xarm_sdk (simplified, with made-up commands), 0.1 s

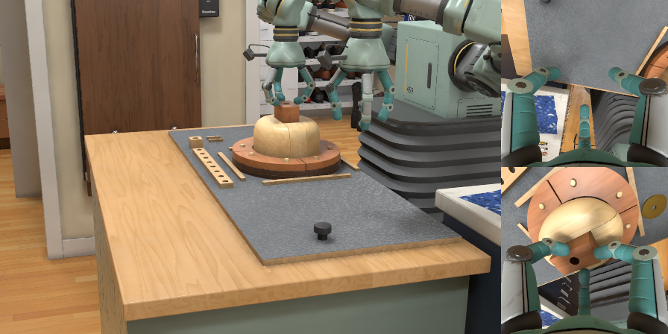R 452 -13 156, 2 3 -100, -86 -51 -3, 40, tips 0 -32 134, 21 12 132, -25 14 133. L 423 362 199, 0 0 -100, 68 -73 0, 82, tips 0 49 146, 42 -24 147, -43 -25 146. Base. Camera 974 1565 479, -26 -93 -28, -96 27 0
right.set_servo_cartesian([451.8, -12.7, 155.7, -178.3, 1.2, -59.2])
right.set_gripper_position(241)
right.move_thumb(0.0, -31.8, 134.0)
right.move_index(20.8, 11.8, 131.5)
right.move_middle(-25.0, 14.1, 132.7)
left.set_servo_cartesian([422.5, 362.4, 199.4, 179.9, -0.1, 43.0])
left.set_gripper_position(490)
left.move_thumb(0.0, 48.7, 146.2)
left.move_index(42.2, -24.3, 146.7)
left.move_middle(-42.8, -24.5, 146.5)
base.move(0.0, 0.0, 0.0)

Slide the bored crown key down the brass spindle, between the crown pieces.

right.set_servo_cartesian([451.8, -12.5, 148.5, -178.1, 1.3, -59.2])
right.set_gripper_position(151)
right.move_thumb(0.0, -21.8, 129.0)
right.move_index(19.8, 10.8, 131.5)
right.move_middle(-14.8, 2.3, 125.5)
left.set_servo_cartesian([422.5, 362.5, 199.3, 179.9, -0.1, 43.0])
left.set_gripper_position(491)
left.move_thumb(0.0, 49.6, 146.1)
left.move_index(41.5, -24.6, 146.9)
left.move_middle(-42.4, -24.4, 146.5)
base.move(0.0, 0.1, 0.0)
